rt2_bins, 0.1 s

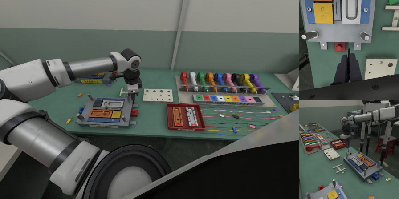R 619 -85 127, 1 8 -100, 98 -19 0, 4. Base. Head -22 52. Camera 240 -28 585, 57 -23 -79, -38 -93 0

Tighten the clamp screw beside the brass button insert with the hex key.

0 121 148 128 125 128 138 254 128 128 128 128 128
